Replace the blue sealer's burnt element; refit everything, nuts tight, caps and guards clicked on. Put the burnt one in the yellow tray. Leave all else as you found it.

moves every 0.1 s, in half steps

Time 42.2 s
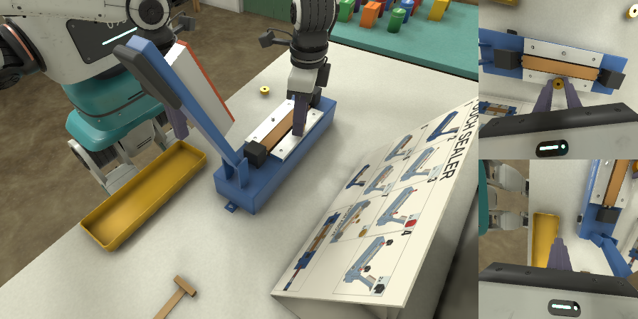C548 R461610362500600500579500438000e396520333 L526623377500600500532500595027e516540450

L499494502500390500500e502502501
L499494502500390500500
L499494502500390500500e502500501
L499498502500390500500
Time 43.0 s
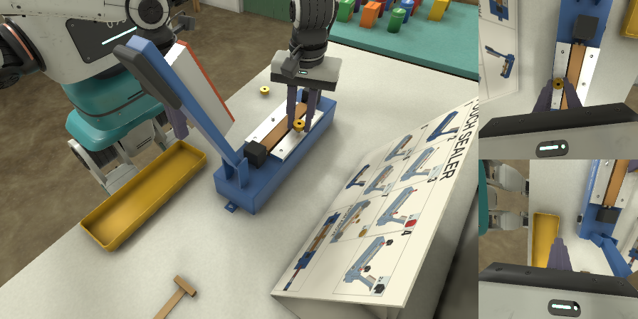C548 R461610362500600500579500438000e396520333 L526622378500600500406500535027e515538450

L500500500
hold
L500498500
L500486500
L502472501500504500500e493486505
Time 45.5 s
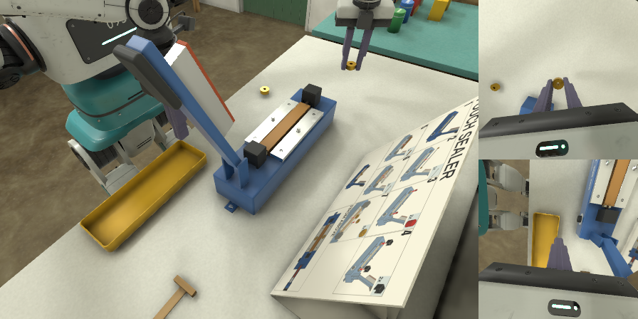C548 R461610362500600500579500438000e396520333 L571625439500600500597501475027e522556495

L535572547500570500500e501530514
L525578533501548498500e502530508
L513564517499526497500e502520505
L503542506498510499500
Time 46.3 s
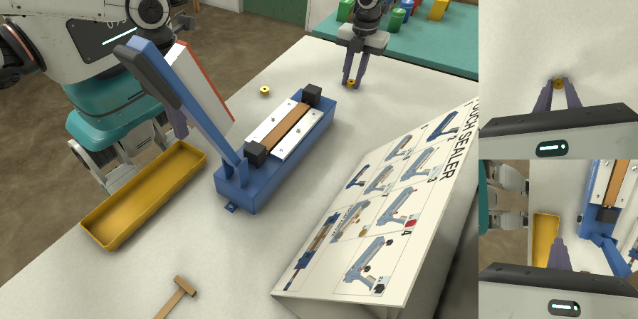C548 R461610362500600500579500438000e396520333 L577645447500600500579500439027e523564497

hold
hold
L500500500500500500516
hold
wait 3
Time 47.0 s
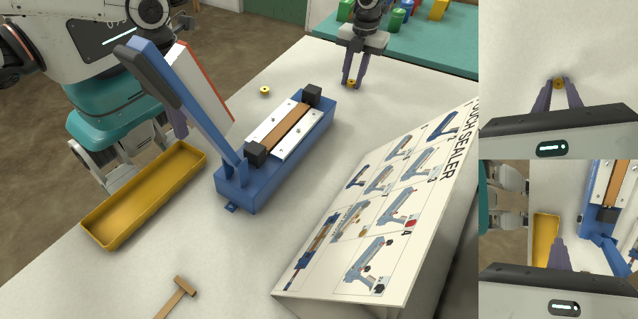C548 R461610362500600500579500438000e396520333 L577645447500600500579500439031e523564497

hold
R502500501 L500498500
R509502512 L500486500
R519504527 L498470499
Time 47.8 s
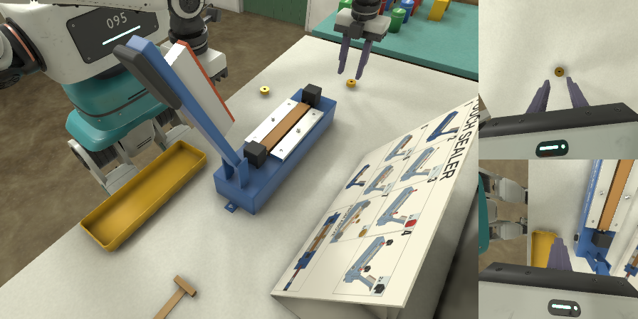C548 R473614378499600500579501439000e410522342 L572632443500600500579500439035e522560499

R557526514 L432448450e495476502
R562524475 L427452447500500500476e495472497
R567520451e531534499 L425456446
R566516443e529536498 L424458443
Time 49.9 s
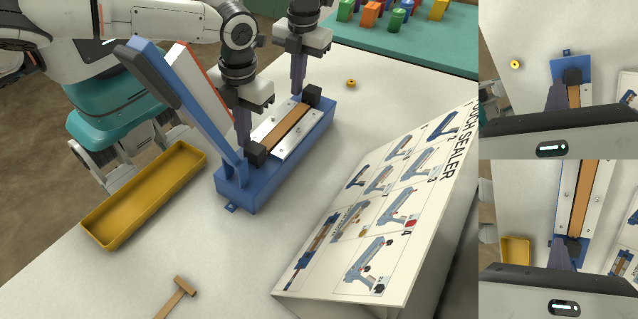C548 R494623366501600500579500438000e424535345 L529623411500600501579500438000e523550485

R500526500 L500526500
R502518501 L500518500
R502508504 L498508496
R505502507 L493502492
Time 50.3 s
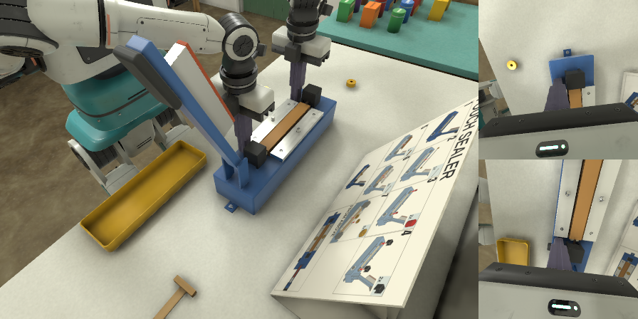C548 R494627367500600500579500438000e425537344 L528627411500600501579500438000e523551485

R507500508 L492500491
R507498508 L493498492
R506492506 L495492493
R505482507 L495482493497500501500
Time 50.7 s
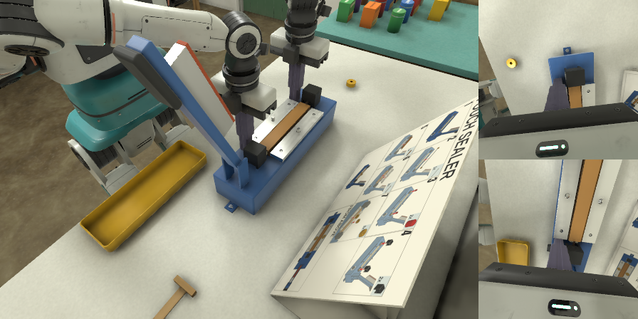C548 R495627368500600499579500438000e427538346 L528627410501600501579500439000e523551483

R505470507 L494470494
R505464507 L496462495
R505462507 L497464494
R505468507 L497468494e496486500
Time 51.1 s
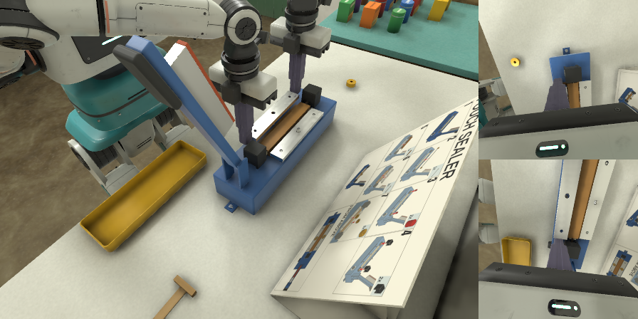C548 R495620368500600499579500438000e425535346 L528620410501600501579500439000e523549484

R505480507 L495480493e496486500
L494492494
hold
hold
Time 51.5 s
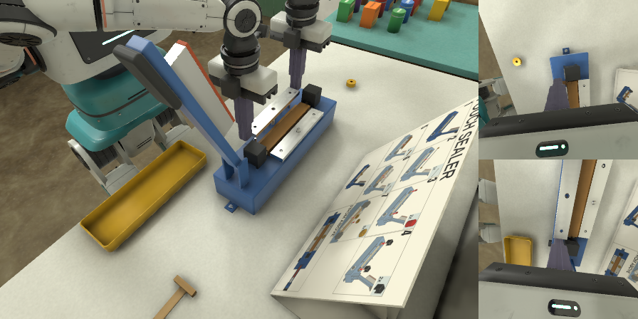C548 R495618368499600499579500438000e425534347 L528618410501600501579500439000e522547484

R505484507 L496484495
R501472510 L493474496
R491482520 L481484505
R478506531e487482499 L468504516
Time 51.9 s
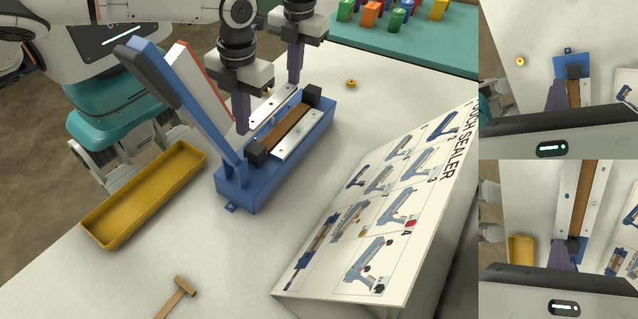C548 R493615369500600499579500438000e424532347 L526615411501600501579500439000e522547485

R461532545e485482498 L453532531
R448552556e486486497 L440554542
R443566560e494492499 L434566548
R444570558e502496505 L433570545
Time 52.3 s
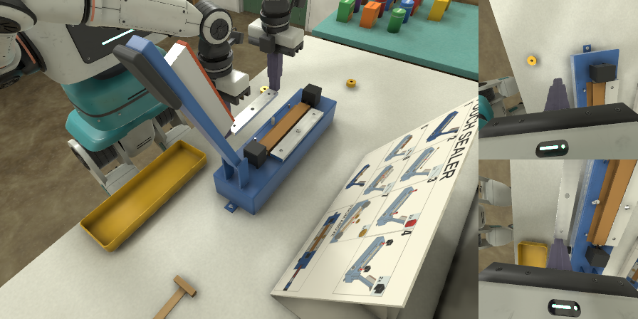C548 R482626378500600499579499438000e421529346 L515626420501600501579499439000e521551494

R448570556e508502509 L440572542
R459566548e514506512 L448568535
R474556534e516510512 L463556521
R491542520e514514508 L480542507
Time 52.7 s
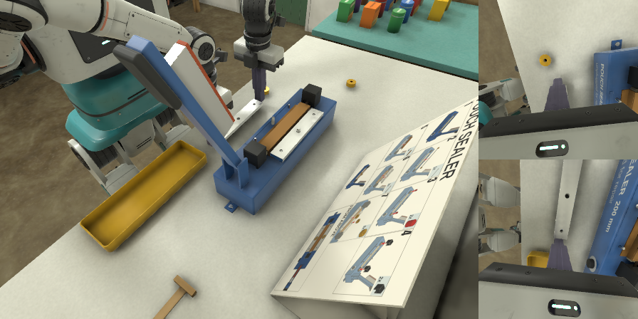C548 R472642386500600498579499438000e424530349 L505641429501600501579500439000e521557499

R500528512e511512504 L491530500
R504518509e508510502 L495520497
R505508507e504506500 L496510495
R507502508504498498500e501504498
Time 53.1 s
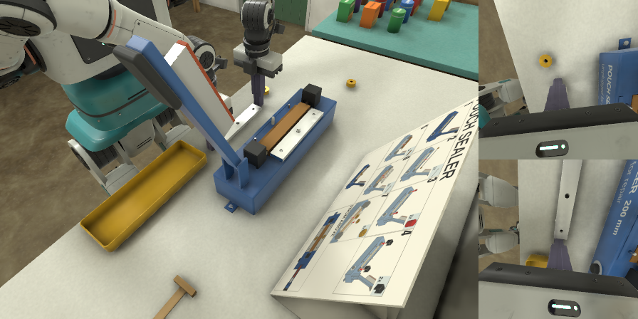C548 R472645387499600499579500438000e426532350 L504645429501600501579500439000e522559499

hold
hold
R502498504 L499500497
R500498500 L503500502
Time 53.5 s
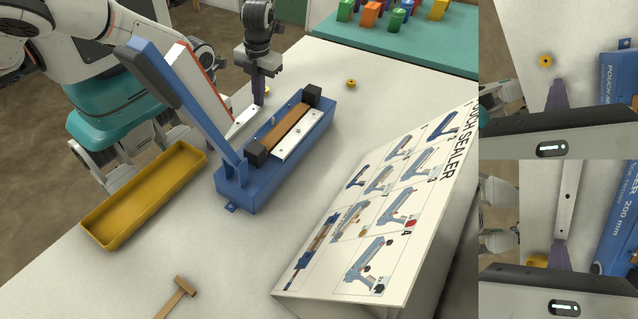C548 R471645387500600499579500439000e425532349 L504645429501600501579500439000e522559499

R498498495 L506498506
R494498490 L507496508
R495486493 L504488505
R499470497 L502474501
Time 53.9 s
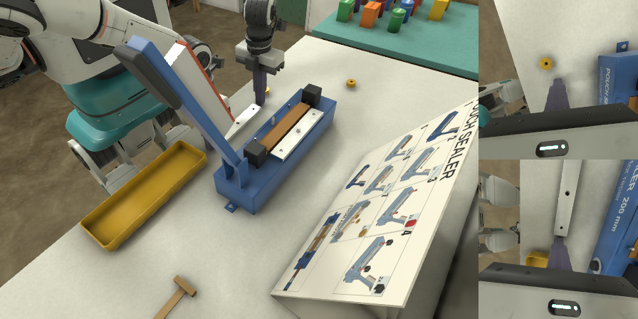C548 R471643385501600500579500439000e423531348 L506643430500600500579500439000e521560502

R507446495 L505462496
R517426487 L513454489
R535422471 L530446476
R550428460 L545438466e502468476
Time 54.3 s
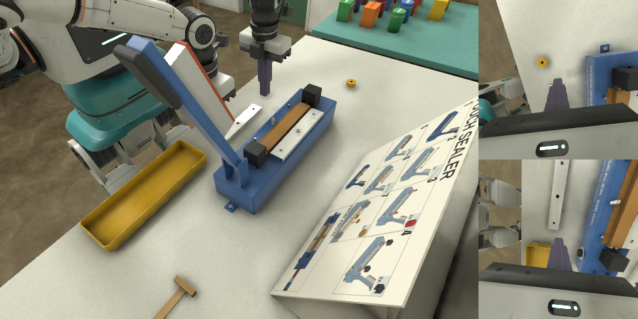C548 R477627381501600500579500439000e419528345 L510632426500600500579500439000e520557501

R561436449 L554436457e504464465
R565444445 L557438452e505468459
R569454443 L560442451e504470452
R573460440 L561444449
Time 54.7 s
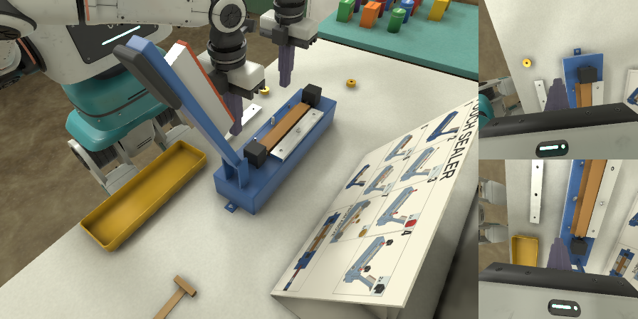C548 R491615369500600501579500439000e421531345 L523618416500600500579500439000e521549492

R576468439 L564448447
R576480439498502499500 L565456445
R565498445 L567468446
R552514456 L564482447e501490436
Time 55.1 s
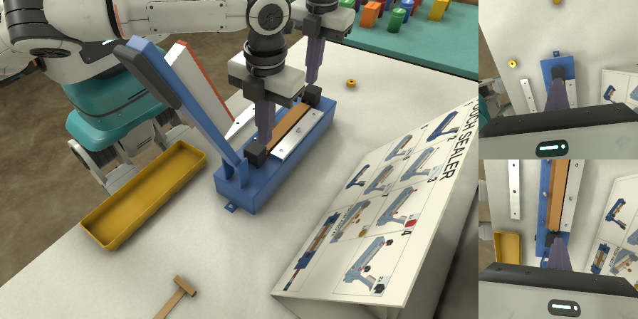C548 R506613357500600501579501439000e430541349 L538610404499600500579501439000e522546479

R531528474 L550510460e501498450
R512534491 L533536475
R503528499 L518542489
R500518500 L506536497
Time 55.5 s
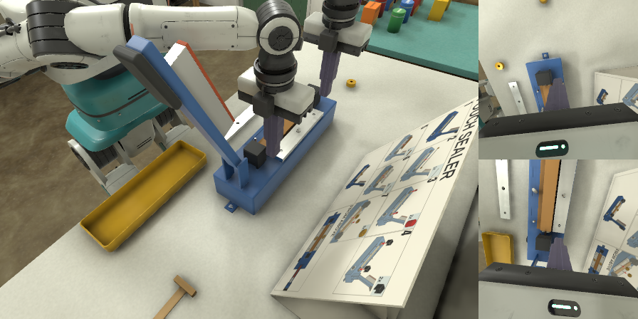C548 R509619355500600500579500439000e434547351 L544616399500600500579500438000e523547471

R500510500 L500528500
L500520500
L500510500
R500500500
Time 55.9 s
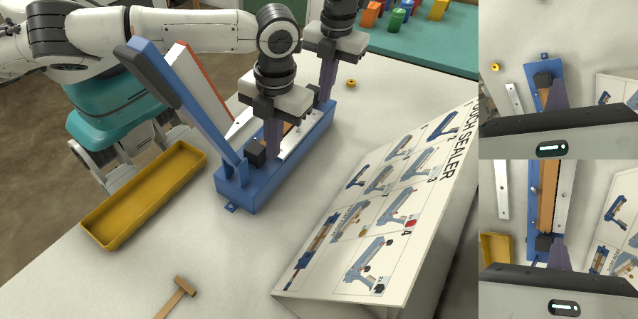C548 R509620355500600500579500438000e434547350 L544620399500600500579500439000e524549471

hold
hold
R500508500 L500508500
R501518498 L500516500
R501526498 L500526500
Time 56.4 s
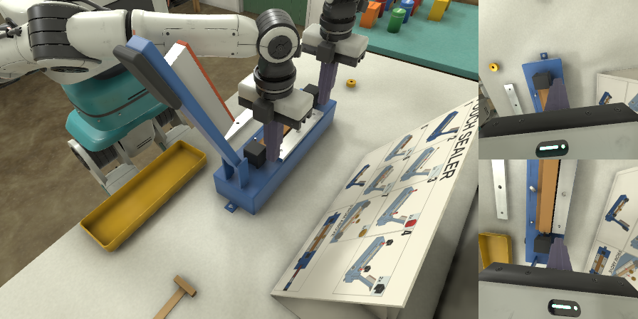C548 R509622354500600500579500438000e434548350 L544622399500600500579500439000e524550471

R500530500 L499530502
R500526500e504506500 L499526502
R500518500e502500504 L500518500
R502508504e504502505 L498508496
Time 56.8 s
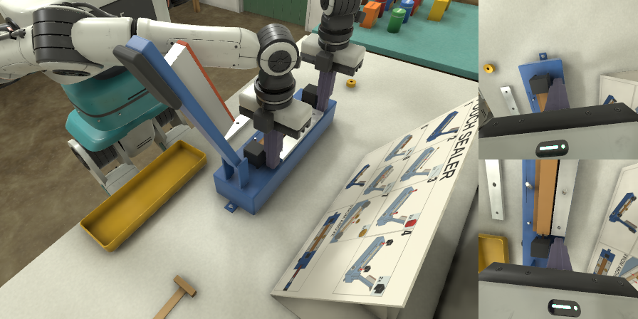C548 R509627354500600500579500438000e434549350 L544627399500600500579500439000e525552471

R507502508 L493502492
R507500511 L493500489
R507498508 L492498491
R505490507e504508500 L494490494
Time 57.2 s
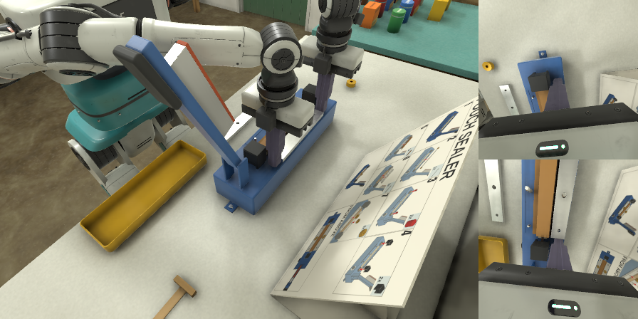C548 R510627356500600500579500438000e436550352 L543627398501600501579500439000e524552470

R505482507 L495482493
R503472506 L495470493
R503464506 L494462494e495482497
R505464507 L494462494e494480499
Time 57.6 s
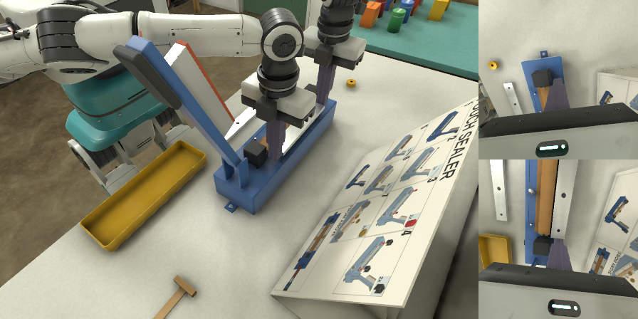C548 R510621355500600499579500438000e435549352 L543621398501600501579500439000e524550470

R504468509 L497468494
R504480509 L497482494
hold
L494496494
hold
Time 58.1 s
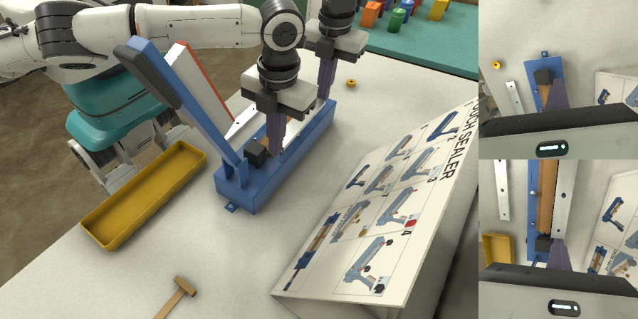C548 R510618355500600499579500438000e435548353 L543618398501600501579500439000e523548470

R502496508 L494494494
R502486508 L495484493
R501472510 L493472496
R491466520 L480466507
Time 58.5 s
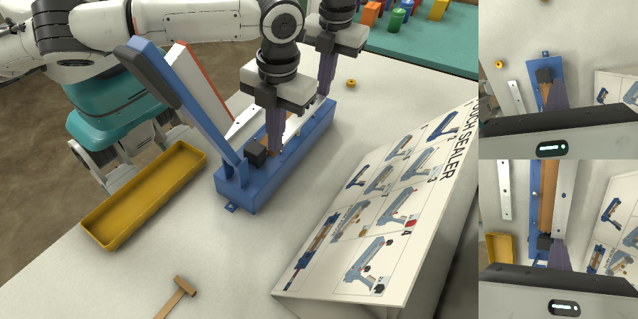C548 R510615356500600499579500438000e435547353 L543615398501600501579500439000e523547470

R475468536 L465468522
R452480556 L444480542
R435498571503498499500 L427498555e495496570
R431522574 L423520560e494504572
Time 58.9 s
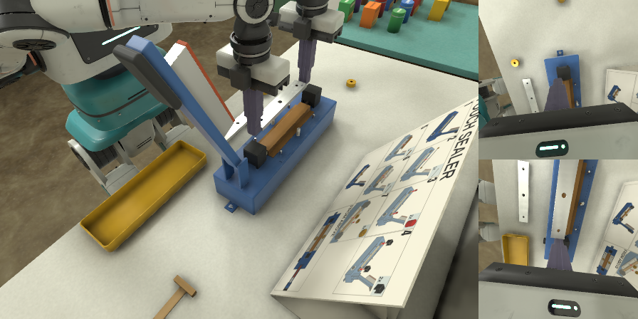C548 R498612367500600498579499439000e427537348 L530612409502600501579499439000e522546481

R436544569 L426544554e497518563
R448566560 L438568545e500530548
R461582549 L451584534e502532533
R476592535 L466592520
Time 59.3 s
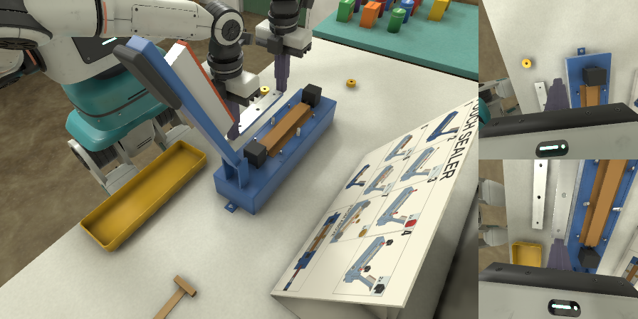C548 R486628377499600498579500439000e424535345 L519628419501600501579499439000e522551493

R486592524 L478592511
R496574516 L487574502
R501552510 L492552498
R505534507 L494534494
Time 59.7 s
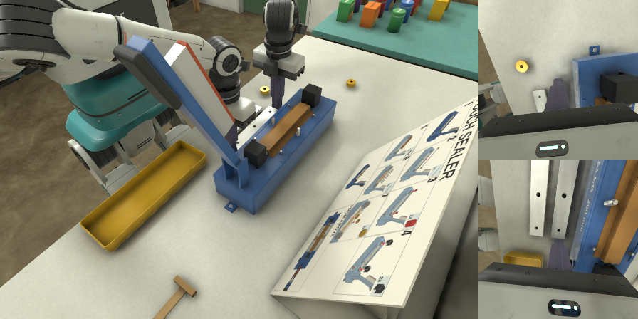C548 R485643378499600499579500439000e428541344 L517643421501600501579500439000e523557493

R505522507 L494522494
Re502500504
R505500507
hold
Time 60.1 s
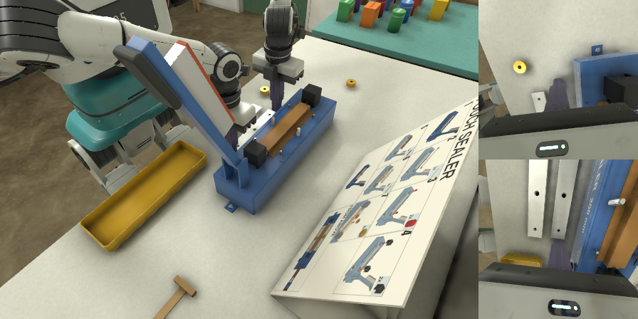C548 R485645378499600499579500439000e428542345 L517645421501600501579500439000e524558492

hold
R502498504 L499498497
R500498500 L502498501
R496498495 L506500506
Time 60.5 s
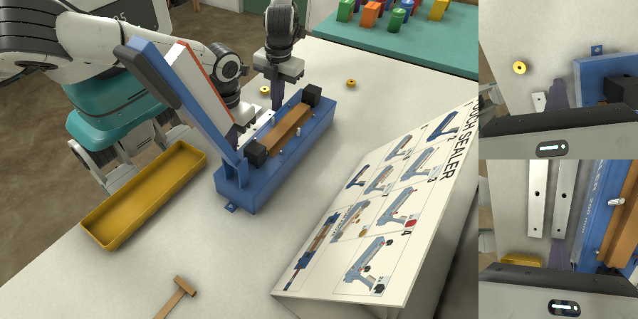C548 R484645378500600500579500439000e428542344 L517645421500600500579500439000e523559493

R493498492 L507498508
R495486493 L504488505
R497472498 L502474501e496488502
R493462501 L500456500e494480506
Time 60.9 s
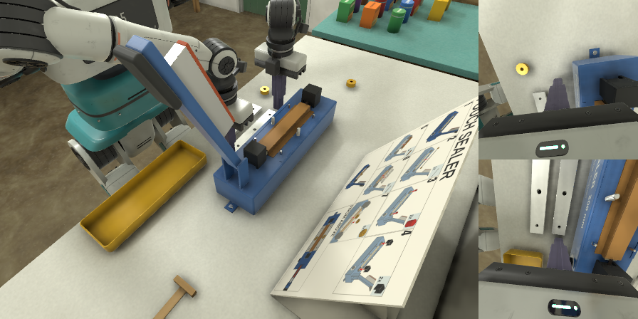C548 R483641377500600500579500439000e426540343 L518641422500600500579500439000e523558495

R485456503 L500442500e493478508
R470444513 L500436500e492478509
R457434519 L500438500
R448436503 L500444491
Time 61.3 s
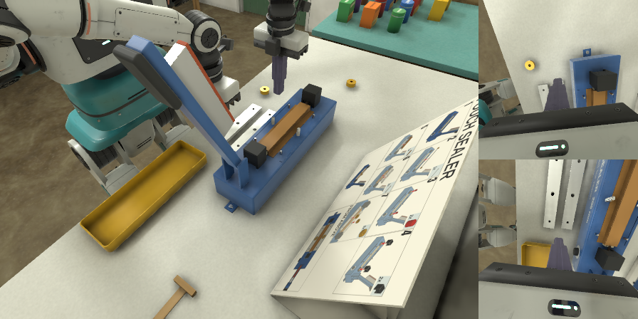C548 R476628380501600500579499439000e420532342 L518627422500600500579499439000e521553497

R449448485 L504454477502500501540
R461466476 L506464448502500501540
R474482476 L508472424500500500540
R487494486 L509482411500500500540
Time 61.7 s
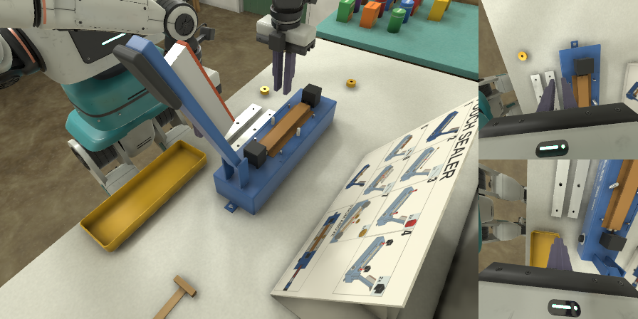C548 R468622375501600500579500439000e410526337 L519620411500600500579500439017e522548486

L508488408500500500524e501478409
R500500500 L509492411e495482415
L509494420
L507496439
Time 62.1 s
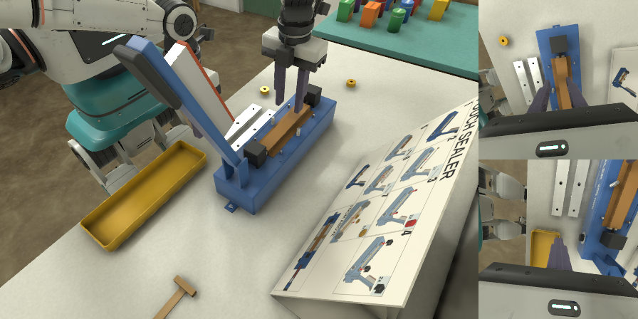C548 R468621375500600500579500439000e409526337 L521618392499600501579501439041e522545466

L505498464
L503500483
hold
hold
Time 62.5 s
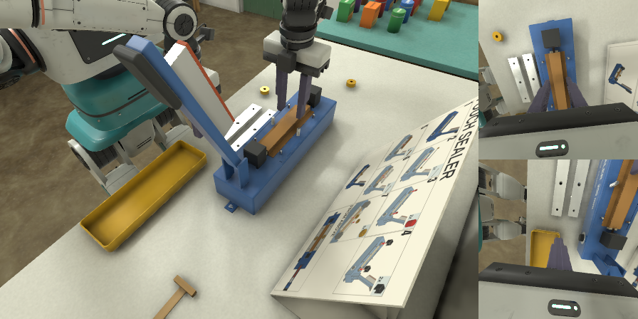C548 R468621375500600500579500439000e409526337 L522618387500600501579501439041e521545461

hold
L499508502
L499520502
L502532501
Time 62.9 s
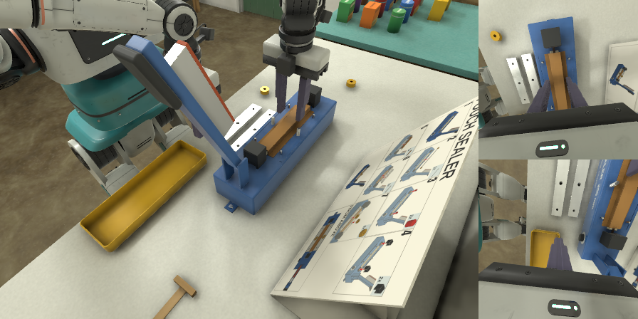C548 R468621375500600500579500439000e409526337 L522621387500600500579500439041e522546462

L502536501
L500530500
L500520500498500499500
hold
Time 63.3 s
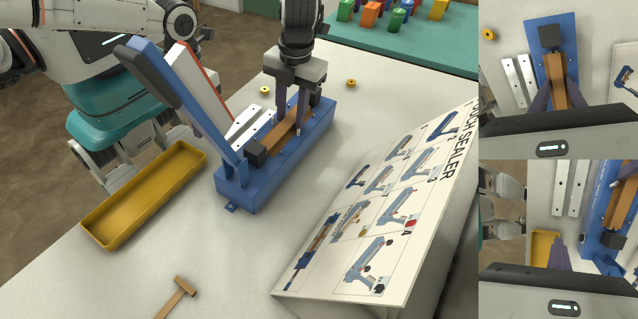C548 R468621375500600500579500439000e409526337 L522627387500600500579500439041e523549462

L500502500
hold
L500500500500500500497
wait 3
L500500500500500500497
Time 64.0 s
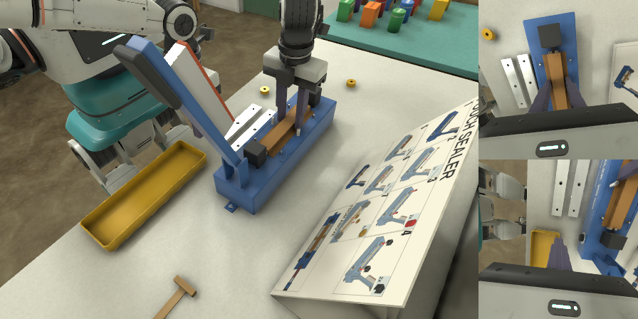C548 R468621375500600500579500439000e409526337 L522627387500600500579500439038e523549462

hold
L500500500500500500497
hold
L500500500500500500497
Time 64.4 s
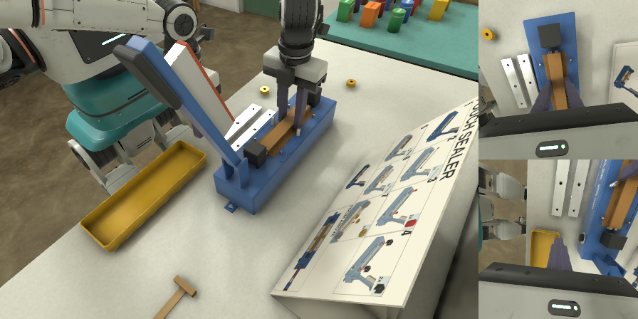C548 R468621375500600500579500439000e409526337 L522627387500600500579500439032e523549462

hold
L500500500500500500497
hold
L500498500
L500492500
L500486500e496488500
